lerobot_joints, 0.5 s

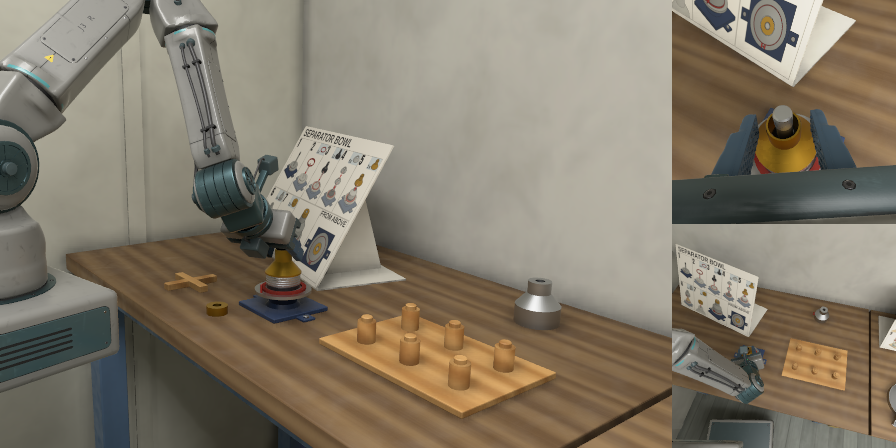R joints -9 43 -46 142 125 73 25, 493 -114 901, 77 23 -59, 29 -96 1, 44. Torso joints 524. Base. Camera -319 -883 1201, 76 61 -22, 63 -77 3
{"j1.pos": -9.4, "j2.pos": 43.1, "j3.pos": -46.2, "j4.pos": 141.9, "j5.pos": 125.2, "j6.pos": 73.1, "j7.pos": 24.8, "grip.pos": 40, "t1.pos": 523.9, "forward.pos": 0.0, "left.pos": 0.0, "turn_left.pos": 0.0}

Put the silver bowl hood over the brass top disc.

{"j1.pos": -9.2, "j2.pos": 35.6, "j3.pos": -51.2, "j4.pos": 144.3, "j5.pos": 118.6, "j6.pos": 70.1, "j7.pos": 26.9, "grip.pos": 40, "t1.pos": 523.9, "forward.pos": 0.1, "left.pos": 0.0, "turn_left.pos": 0.0}
